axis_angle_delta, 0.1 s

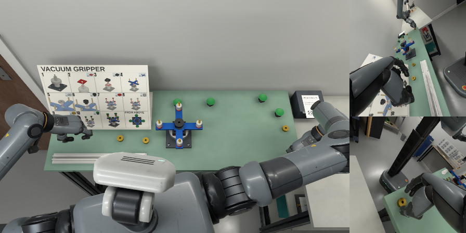R 192 -617 37, 0 0 -100, -27 96 0, 38, tips 17 19 123, 26 74 124, 6 74 124, -13 40 66. L 418 184 207, -1 0 -100, -9 100 0, 13, tips 17 -26 108, 26 -67 109, 6 -44 75, -13 -41 66. Camera -39 -46 1141, 43 -12 -89, -25 -97 0

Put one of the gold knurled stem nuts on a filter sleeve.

right position: -0.1 0.0 -1.6; gripper: 3.0; thumb: 0.0 0.6 0.0; index: 0.0 -0.4 0.0; middle: 0.0 -0.4 0.0; ring: 0.0 0.0 0.0
left position: 0.0 0.0 0.0; thumb: 0.0 0.0 0.0; index: 0.0 0.0 0.0; middle: 0.0 0.0 -0.1; ring: 0.0 0.0 0.0
